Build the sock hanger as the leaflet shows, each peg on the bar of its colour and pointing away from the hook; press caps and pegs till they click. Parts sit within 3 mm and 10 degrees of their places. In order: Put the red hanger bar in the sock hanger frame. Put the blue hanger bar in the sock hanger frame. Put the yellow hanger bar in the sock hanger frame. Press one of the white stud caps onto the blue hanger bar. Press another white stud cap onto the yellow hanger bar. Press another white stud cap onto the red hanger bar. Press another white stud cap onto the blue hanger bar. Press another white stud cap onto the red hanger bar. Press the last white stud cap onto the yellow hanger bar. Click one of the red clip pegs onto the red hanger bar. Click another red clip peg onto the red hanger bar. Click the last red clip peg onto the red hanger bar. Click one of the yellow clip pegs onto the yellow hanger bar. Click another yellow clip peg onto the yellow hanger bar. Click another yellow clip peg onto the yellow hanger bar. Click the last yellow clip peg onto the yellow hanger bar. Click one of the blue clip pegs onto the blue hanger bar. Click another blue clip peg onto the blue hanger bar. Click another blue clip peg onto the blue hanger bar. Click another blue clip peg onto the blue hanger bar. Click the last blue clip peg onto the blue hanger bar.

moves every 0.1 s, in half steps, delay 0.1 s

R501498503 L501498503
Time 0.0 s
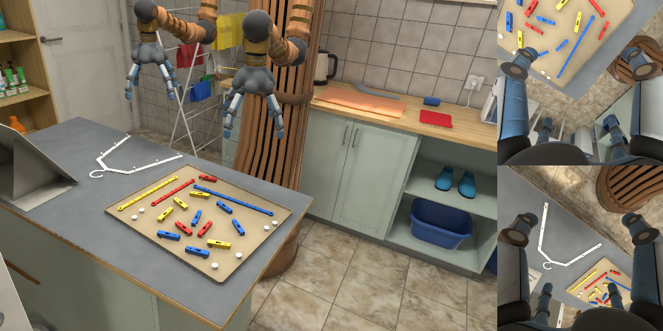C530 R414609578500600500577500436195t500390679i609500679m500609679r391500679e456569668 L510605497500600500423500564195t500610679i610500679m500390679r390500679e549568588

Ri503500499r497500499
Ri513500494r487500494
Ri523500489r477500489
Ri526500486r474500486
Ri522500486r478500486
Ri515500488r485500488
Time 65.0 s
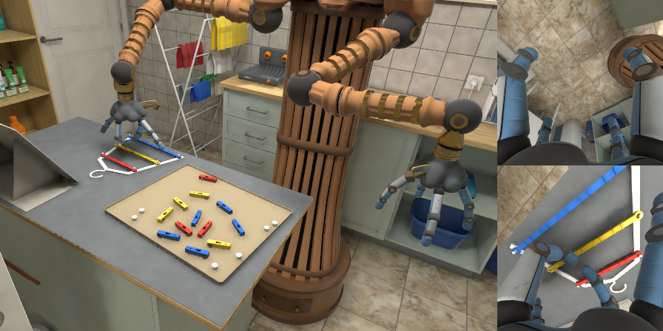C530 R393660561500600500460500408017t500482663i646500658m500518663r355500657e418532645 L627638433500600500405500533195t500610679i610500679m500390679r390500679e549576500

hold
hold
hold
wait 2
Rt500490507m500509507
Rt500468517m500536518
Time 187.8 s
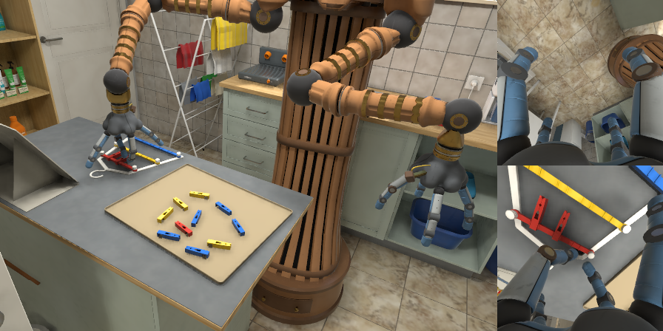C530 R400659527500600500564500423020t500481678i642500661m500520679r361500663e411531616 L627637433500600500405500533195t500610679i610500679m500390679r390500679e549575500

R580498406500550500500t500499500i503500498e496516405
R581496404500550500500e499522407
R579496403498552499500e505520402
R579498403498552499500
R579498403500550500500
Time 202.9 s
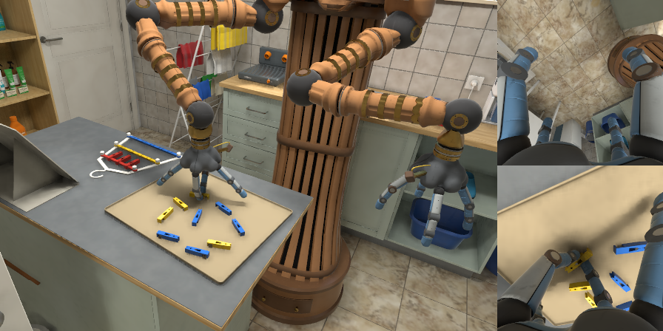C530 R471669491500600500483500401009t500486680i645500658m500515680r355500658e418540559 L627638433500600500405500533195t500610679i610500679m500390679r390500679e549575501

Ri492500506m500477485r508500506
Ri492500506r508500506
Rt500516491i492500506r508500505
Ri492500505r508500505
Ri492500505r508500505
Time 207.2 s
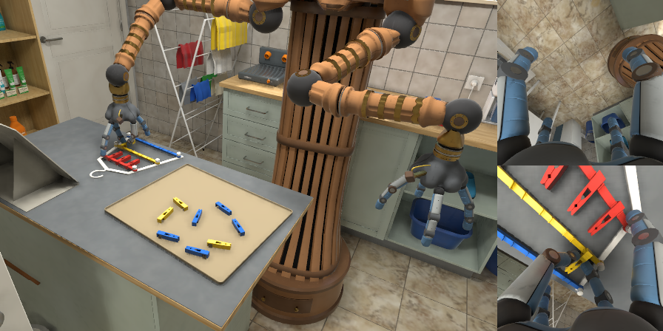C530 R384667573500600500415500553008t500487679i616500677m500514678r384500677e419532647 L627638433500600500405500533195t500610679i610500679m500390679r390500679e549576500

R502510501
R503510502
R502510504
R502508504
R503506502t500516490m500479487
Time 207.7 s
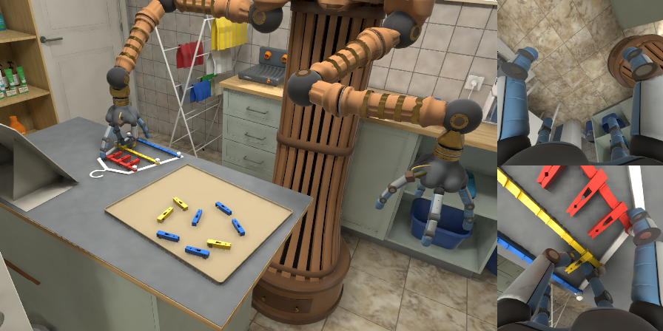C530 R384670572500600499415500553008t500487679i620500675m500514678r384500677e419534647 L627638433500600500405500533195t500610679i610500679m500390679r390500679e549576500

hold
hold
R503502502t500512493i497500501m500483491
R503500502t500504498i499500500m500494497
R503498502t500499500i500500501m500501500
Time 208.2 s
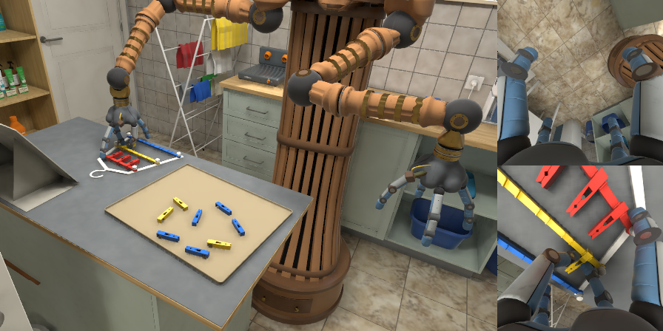C530 R384670572500600499415500553008t500487678i620500675m500514678r384500677e419535647 L627638433500600500405500533195t500610679i610500679m500390679r390500679e549576500

Rt500499500i500500501
R503496502t500498500m500502500
R503490502t500498499m500502499
R503474499t500496499i499500500m500503499
R505458496t500497500e501474498
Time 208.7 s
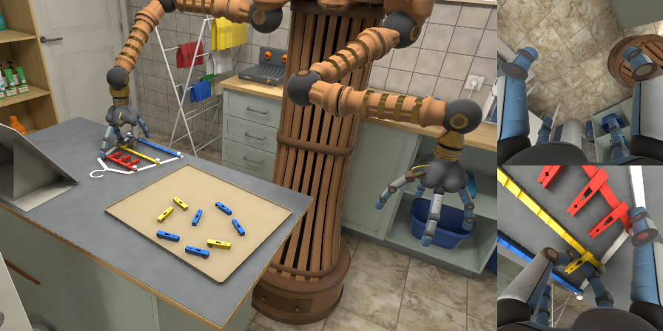C530 R384669573500600500415500553014t500484679i621500675m500517679r384500677e419534647 L627638433500600500405500533195t500610679i610500679m500390679r390500679e549576500

R511452486i507500496r491500496e497470489
R520458472500498500500t500499501i515500491m500501501r483500491e494476482
R531474451i519500487m500501501r480500488e489488469
R541492431500498500500t500499500i516500488r481500487e480502450
R550498413500498500500i512500491r487500490e475508435
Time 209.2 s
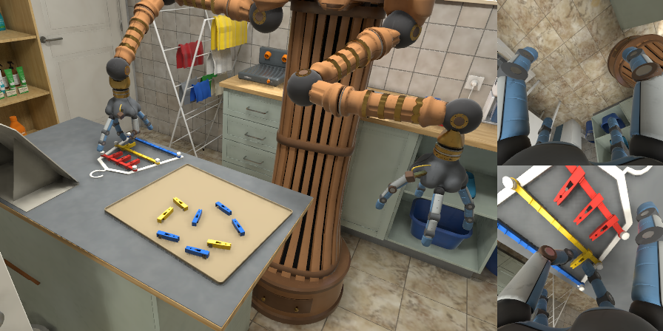C530 R388660566500600500415500552020t500480679i633500668m500520679r370500670e419527644 L627638433500600500405500533195t500610679i610500679m500390679r390500679e549576500

R558498400500496500500i507500494r491500493e473510422
R565498392500496500500i504500497r495500496e474516410
R567496389500496500500r497500497e476518410
R568496387500496500500i501500499e480520400
R567498389498496499500r498500498e485524396
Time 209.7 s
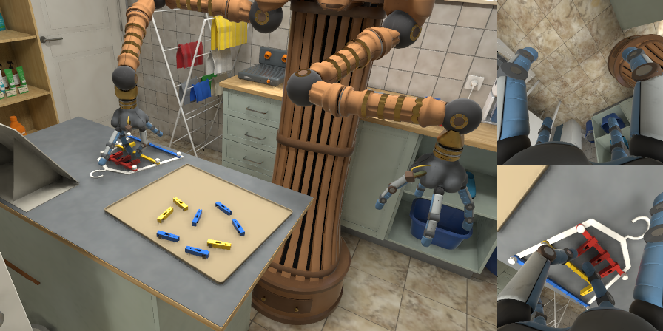C530 R403659538500600500413500550021t500480679i646500658m500520679r355500659e412529623 L627638433500600500405500533195t500610679i610500679m500390679r390500679e549576500

R568498387498496499500r497500497e490524395
R567496389500496500500i503500497r497500497e495522391
R568498387499496502500r496500496e501526390
R567496386497496501500r497500497e507526391
R567498389498496499500r497500497e514524386
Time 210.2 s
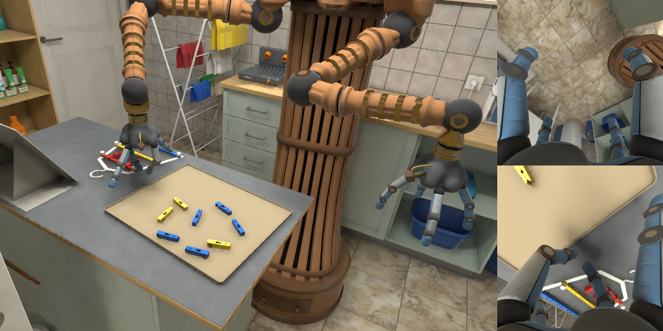C530 R421659506500600501412500547021t500480679i643500660m500520679r358500661e410534594 L627637433500600500405500533195t500610679i610500679m500390679r390500679e549576500

R566496388499496502500
R563496391499496502500i504500496r497500497
R562498397498496499500r497500497e531526397
R556498410r497500497
R546496427499498502500r494500495
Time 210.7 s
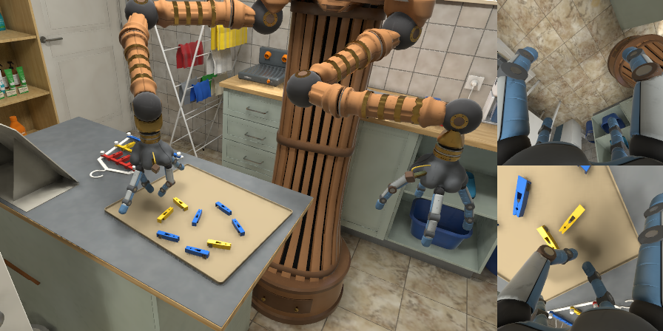C530 R438660475501600501410500544021t500480679i643500660m500520679r360500663e416540565 L627638433500600500405500533195t500610679i610500679m500390679r390500679e549576500

R533498447499498502500r493500494
R522498464497498501500r492500493
R513502482r497500497
R507506493
R503506499
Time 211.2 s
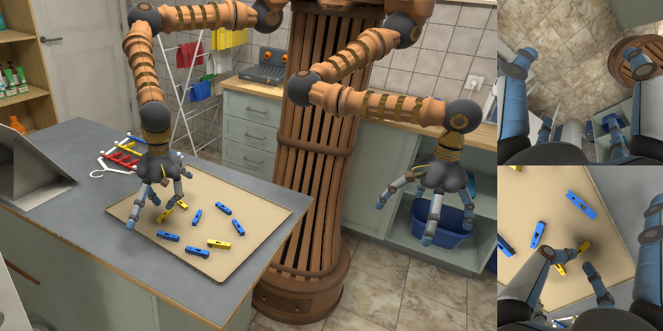C530 R446660461500600501409500542021t500480679i643500660m500520679r354500657e421543552 L627638433500600500405500533195t500610679i610500679m500390679r390500679e549576501

R503504502
R503502502
hold
hold
hold
hold
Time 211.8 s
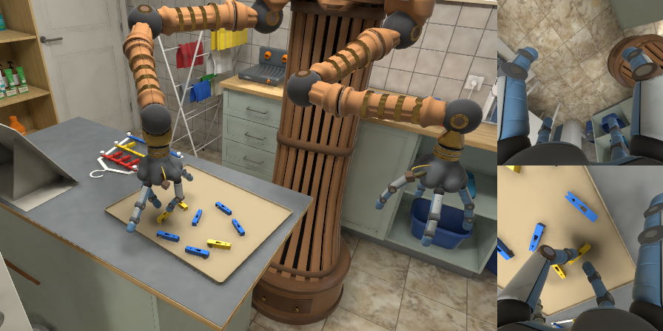C530 R446661461500600500409500542021t500480679i643500660m500520679r354500658e421545552 L627638433500600500405500533195t500610679i610500679m500390679r390500679e549576501

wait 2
R501514503500498500500e505508492
R501528503
R502530501
R502526501
R503516502
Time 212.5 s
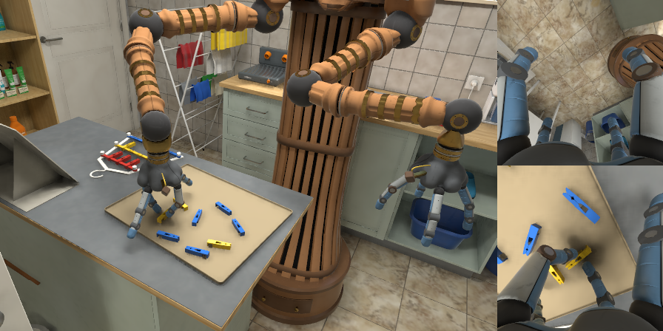C530 R445667461501600500409500542021t500480679i643500660m500520679r354500658e422547551 L627638433500600500405500533195t500610679i610500679m500390679r390500679e549576501

R505508503
R503502502
hold
hold
Rt500505500i503500497m500495500
hold
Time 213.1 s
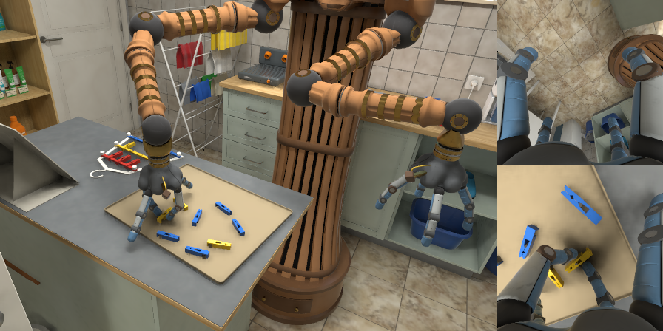C530 R446669461500600500409500542020t500480679i643500660m500520679r354500658e422549551 L627638433500600500405500533195t500610679i610500679m500390679r390500679e549576501

Rt500505500m500495500
Rt500505500m500494500
Rt500501500m500498499
Rt500506496i502500498m500490494r503500503
Rt500512492i498500501m500481488r508500506
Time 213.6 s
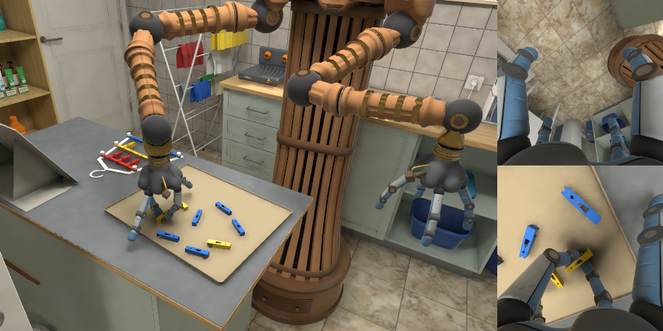C530 R445669461500600500409500542011t500485680i642500661m500515680r354500658e422549551 L627638433500600500405500533195t500610679i610500679m500390679r390500679e549576501

Rt500516490i495500504m500477485
Ri493500505r508500506
Ri495500504r508500506
Ri497500502r508500505
Rr508500505
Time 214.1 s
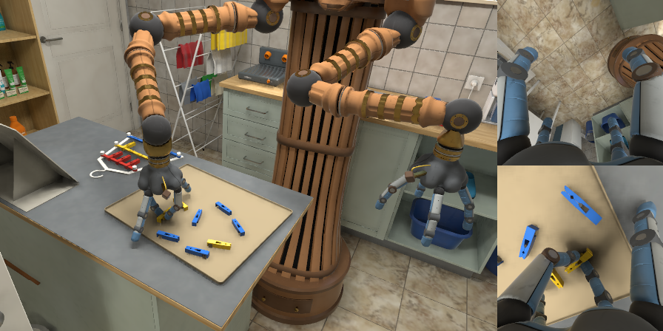C530 R446669461500600500409500542008t500486678i630500671m500514678r366500667e422549551 L627638433500600500405500533195t500610679i610500679m500390679r390500679e549576501

Ri500500499r508500505
R501488503i501500499r508500505
R500468504r509500505
R497456512r509500504e494472510
R491454525r507500503e489466517
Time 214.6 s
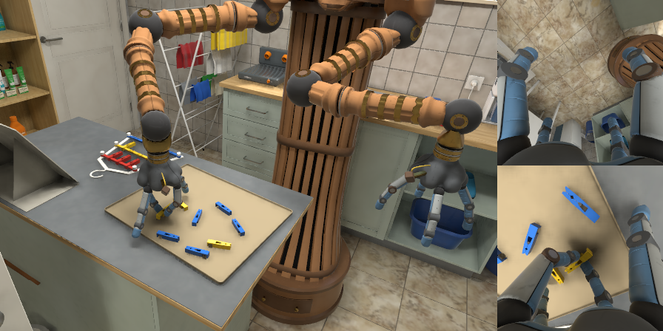C530 R445665462500600500409500541008t500486678i624500674m500514678r379500674e421548552 L627638433500600500405500533195t500610679i610500679m500390679r390500679e549576501

R482464543500502500500
R471482565
R459492585500504500500
R453500602e469488587
R446500613500504500500e474484595
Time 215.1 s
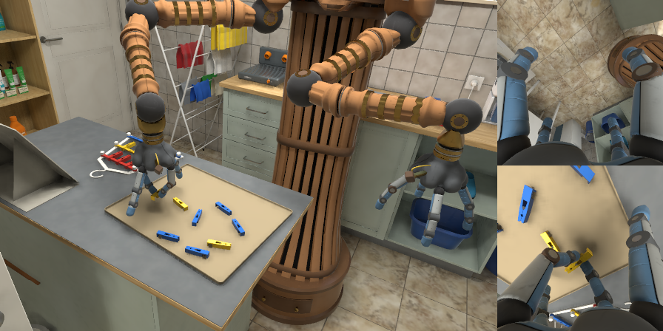C530 R437659479500600499410500544008t500486678i624500674m500514678r384500676e415540566 L627638433500600500405500533195t500610679i610500679m500390679r390500679e549576501

R443496618502506501500e479480602 Le501498498
R443498622503506499500e484480605
R443498622501504498500e490484607
R443498622501504498500e496484608
R443498622502506501500e502484603
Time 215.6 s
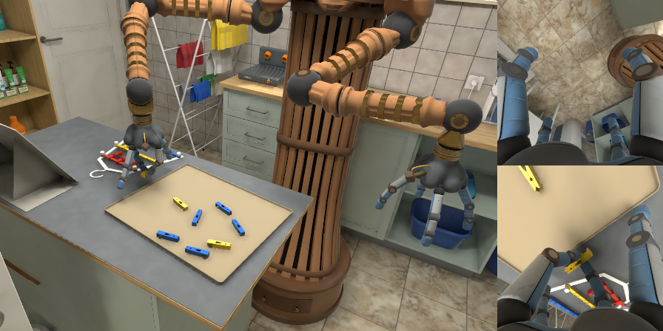C530 R421659511500600499412501547008t500486678i624500674m500514678r384500676e410533597 L627637433500600500405500533195t500610679i610500679m500390679r390500679e549576500

R441498621502506501500e507486601
R443498622501506498500e514484603
R444498620501506498500e518486599
R444498616502504501500e521486584
R450498606502504501500e522490575
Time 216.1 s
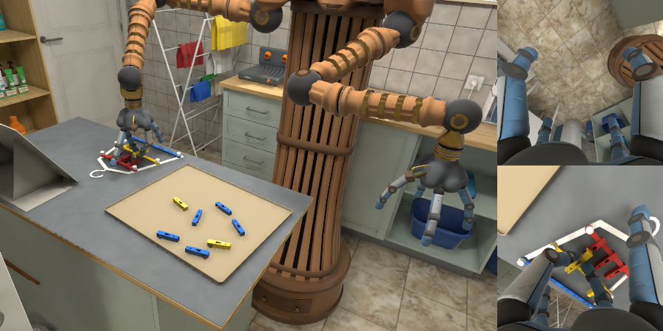C530 R404659545501600499414501552008t500486678i624500674m500514678r384500676e413528627 L627637433500600500405500533195t500610679i610500679m500390679r390500679e549575500

R459498592502504501500e520496562
R467500571e516498543
R478510550500502500500e508508524
R486516529
R495520516
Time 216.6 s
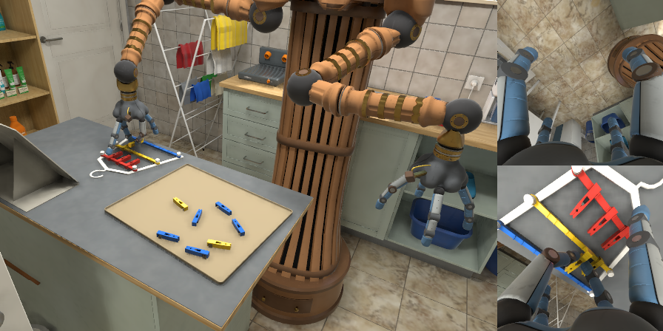C530 R395661565501600500416501554008t500486678i624500674m500514678r384500676e419526644 L627637433500600500405500533195t500610679i610500679m500390679r390500679e549575500

R500518507
R502512501
R503506499
hold
R503498502
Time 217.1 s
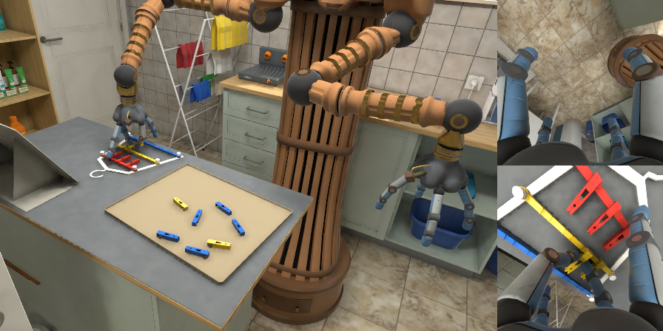C530 R394665566500600500416501554008t500486678i624500674m500514678r384500676e418530644 L627638433500600500405500533195t500610679i610500679m500390679r390500679e549575500

hold
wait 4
R504502500
R504508500500498500500
R504512500
R504512500
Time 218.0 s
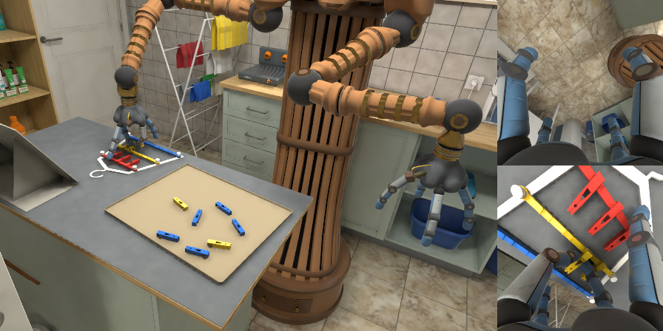C530 R394667566500600500415500553008t500486678i624500674m500514678r384500676e418530644 L627638433500600500405500533195t500610679i610500679m500390679r390500679e549575500

R504510500
R502508501
R502508501
R502506501
R502504501
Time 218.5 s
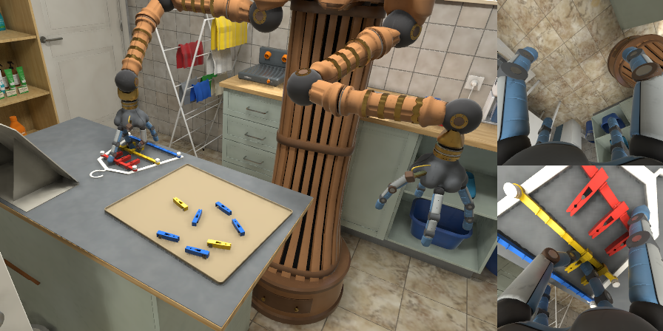C530 R394670566501600500415501553008t500486678i624500674m500514678r384500676e418533644 L627638433500600500405500533195t500610679i610500679m500390679r390500679e549575500

R502504501e496502491
R502504501
R502504501
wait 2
R502502501t500508496i503500499m501489494
R502500501t500501500i501500500m500499500
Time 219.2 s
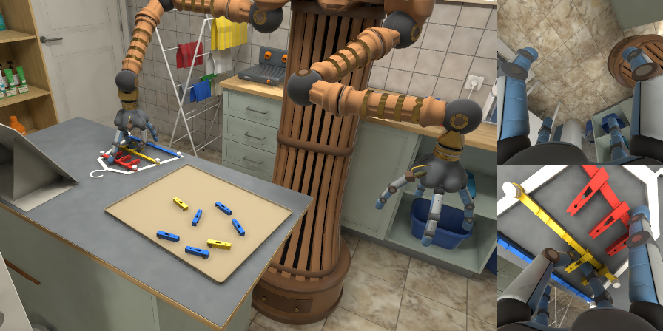C530 R394670566500600500415500553008t500486678i624500674m499513678r384500676e418533643 L627638433500600500405500533195t500610679i610500679m500390679r390500679e549576500

R502498501t500499500m500501500
R502496501t500498500m500501500
R502494501t500498499m500502499
R503490502t500498499i502500499m500503499r498500499
R504476500t500497500i503500498m500504500r496500498
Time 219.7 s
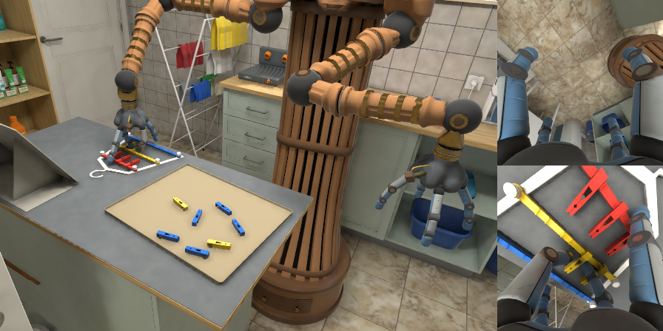C530 R394670566501600500415500553013t500483679i624500674m499516678r384500676e418532643 L627638433500600500405500533195t500610679i610500679m500390679r390500679e549576500

R507460497500498500500t500498500i506500496m500503500r493500497
R513452487500494500500i510500493m500502501r486500492
R521456473500488500500i515500489r484500490e496472481
R535474456500480500500t500499501i514500489r484500490e487486461
R545490439500474500500i510500492r488500492e481502448
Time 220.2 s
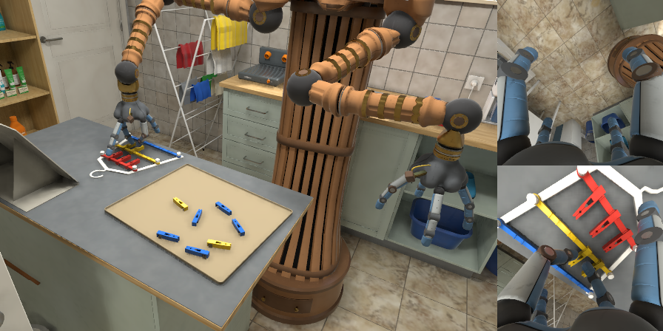C530 R397660563500600500413500549019t500481678i634500668m499520679r371500670e418526643 L627637433500600500405500533195t500610679i610500679m500390679r390500679e549576500

R559498421500466500500i506500494r491500494e477510431
R566500409500460500500i504500497m501500500r493500494e475512419
R570498402500458500500e476514410
R574496400500458500500r498500498e479516405
R575496398500456500500r495500496e484518398
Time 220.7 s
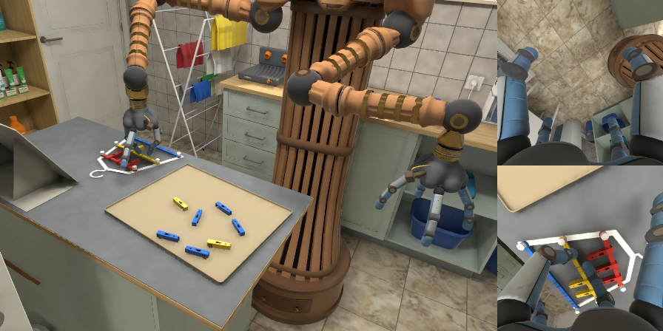C530 R412660540500600500402500518020t500480679i646500658m500520679r358500661e413527624 L627638433500600500405500533195t500610679i610500679m500390679r390500679e549575500

R576498397500456500500r495500496e488518395
R575498398500456500500e493520390
R575498398498456499500e500520391
R575498398498456499500e507520387
R575498398499456502500e513518385
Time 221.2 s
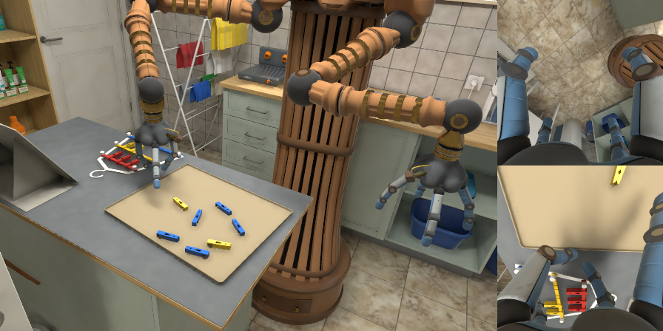C530 R432659511500600501403500475020t500480679i646500658m500520679r355500659e410531595 L627638433500600500405500533195t500610679i610500679m500390679r390500679e549575500

R573496402499458502500e517522393
R570496407498460499500e522522401
R561498418498464499500e524520413
R551498433497472501500e524516423
R537498452499480502500 Le501502498
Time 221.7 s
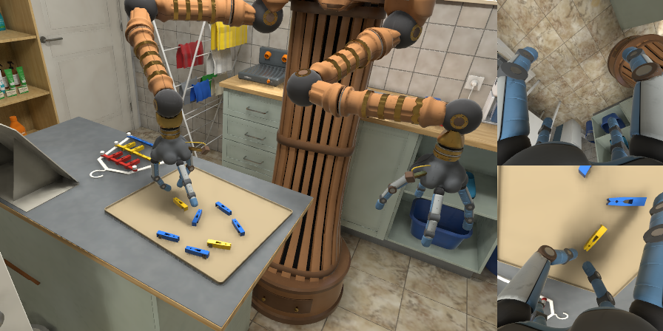C530 R450659485500600501420501440020t500480679i646500658m500520679r355500659e415535567 L627638433500600500405500533195t500610679i610500679m500390679r390500679e549575501

R526498469500486500500
R515502483498492499500
R507502493
R504508500
R503506502
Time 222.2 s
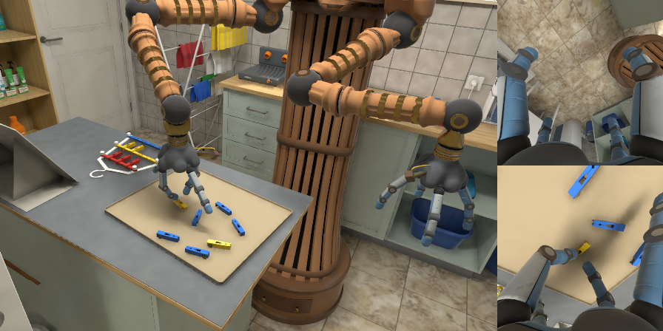C530 R456660476500600500428500431020t500480679i646500658m500520679r355500659e418538559 L627637433500600500405500533195t500610679i610500679m500390679r390500679e549575501

hold
hold
hold
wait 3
R502514501e505510492
R502530501500498500500e506520487
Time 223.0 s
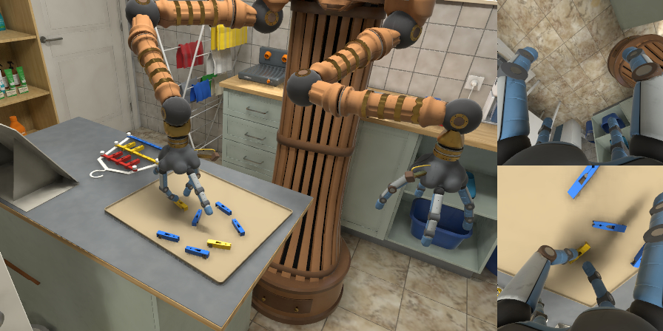C530 R456661476500600500428500431020t500480679i646500658m500520679r355500659e418539559 L627638433500600500405500533195t500610679i610500679m500390679r390500679e549576501

R502532501
R502526501
R503518502
R502508501
R502502501
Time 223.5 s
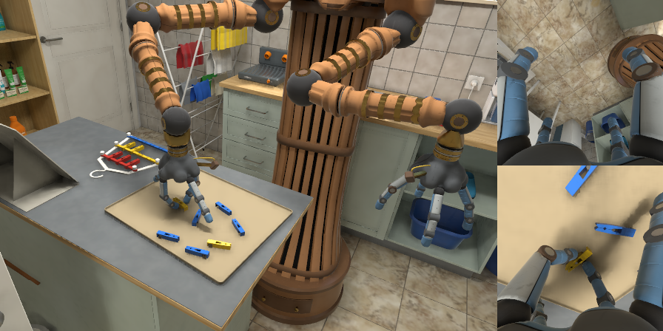C530 R456669476501600500428501430020t500480679i646500658m500520679r355500659e419543557 L627638433500600500405500533195t500610679i610500679m500390679r390500679e549575501

hold
hold
Rt500505500m500495500
hold
Rt500505500m500495500
Rt500505500m500495500
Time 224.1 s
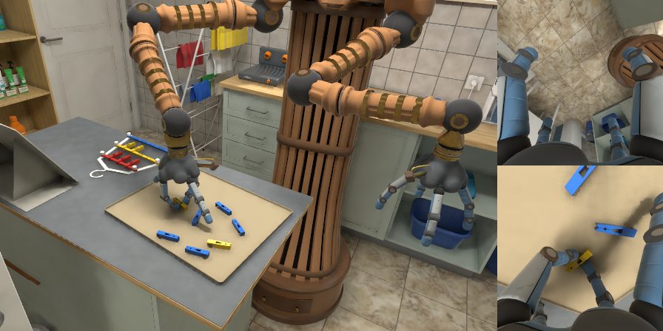C530 R456669476500600500428500430014t500484679i646500658m500517679r355500659e419544557 L627638433500600500405500533195t500610679i610500679m500390679r390500679e549575501

Rt500503498m500495497r499500499
Rt500509494i497500503m500487492r502500501
Rt500514491i493500506m500479486r506500505
Rt500516490i493500506m500478485r508500507
Ri492500506r507500505
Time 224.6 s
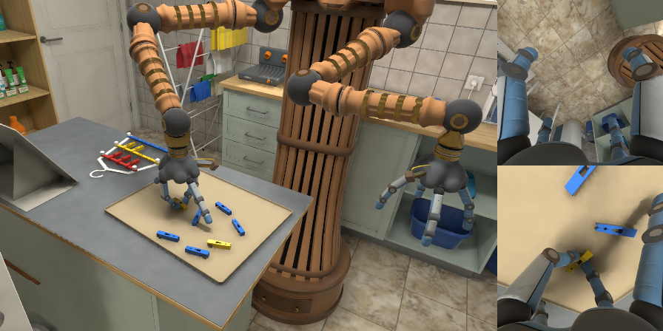C530 R456670476500600500428500430009t500486678i643500660m500514678r360500663e419544557 L627638433500600500405500533195t500610679i610500679m500390679r390500679e549575501

Ri492500506m499478487r506500504
Ri492500506m499479487r505500503
Ri492500505r507500504
Ri492500505r507500505
R503488502m500478486r508500504
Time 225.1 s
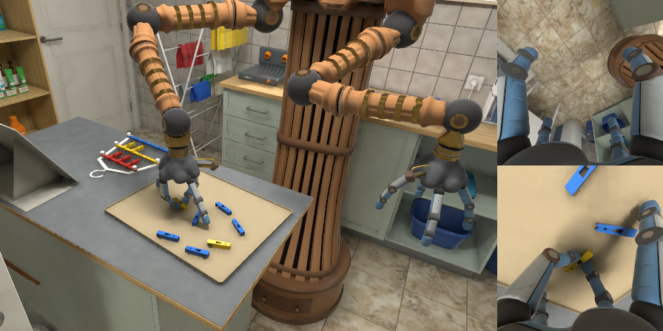C530 R456670476500600500428500430008t500486678i631500669m500514678r371500670e419544557 L627638433500600500405500533195t500610679i610500679m500390679r390500679e549575501

R502468504i494500504r505500503
R495456511500506500500i495500503r500500499e495470508
R488454523500510500500r502500501
R479464541500518500500i499500500
R468482558500526500500i499500500r505500502
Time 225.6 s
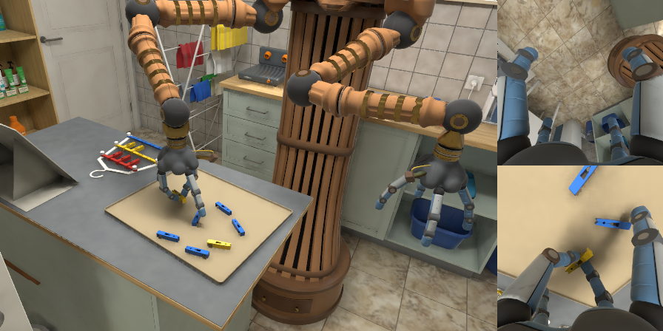C530 R455662479500600500426500433008t500486678i622500675m500514678r377500674e417537561 L627638433500600500405500533195t500610679i610500679m500390679r390500679e549576501

R453494575500536500500e479488567
R443498592500542500500i497500501r503500501e479488583
R437498605502546501500i497500501r503500501e479488598
R436500611501550498500i496500501e483490610
R434498610500552500500i496500501e489490611
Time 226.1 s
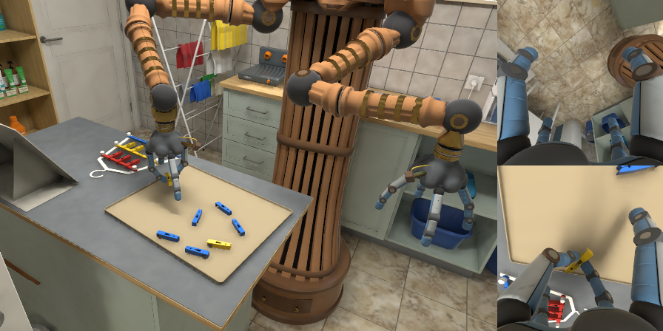C530 R441660501500600500407500463008t500486678i619500676m500514678r383500676e411532584 L627638433500600500405500533195t500610679i610500679m500390679r390500679e549575501

R434498612502552501500e496490608
R433498611502552501500e503490605
R434498610500550500500e509490607
R435498608500550500500e514488598
R438498607503548499500e518490596
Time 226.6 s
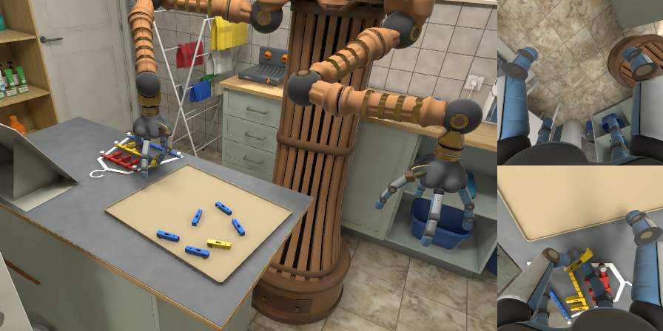C530 R422660531500600499401500512008t500486678i615500677m500514678r384500677e411528616 L627638433500600500405500533195t500610679i610500679m500390679r390500679e549576500

R444498597503544499500e519494583
R451498582502538501500e518494566
R461502563502530501500e514498549
R474510545500520500500e509506527
R486516526500512500500
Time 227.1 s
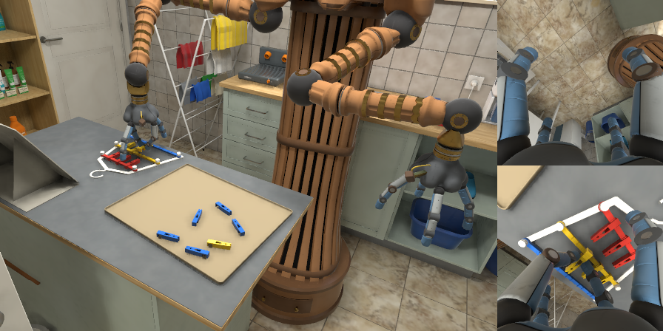C530 R407660555500600500413500549008t500486678i615500677m500514678r384500677e416526638 L627637433500600500405500533195t500610679i610500679m500390679r390500679e549575500

R493520515501506503500
R499518506
R503514502
R504506500500500500500
hold
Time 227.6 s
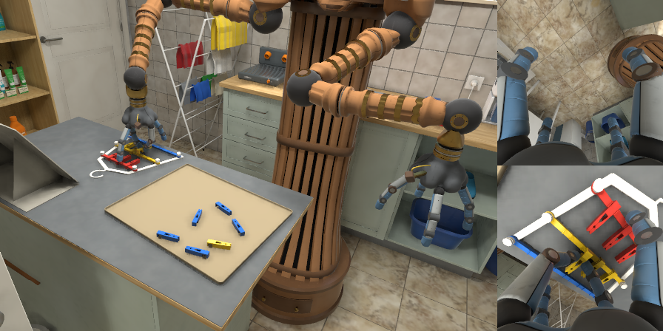C530 R405665559500600500416500554008t500486678i615500677m500514678r384500677e417529640 L627638433500600500405500533195t500610679i610500679m500390679r390500679e549576500

R502498501
hold
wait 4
R504502500
R507506500
R506510501
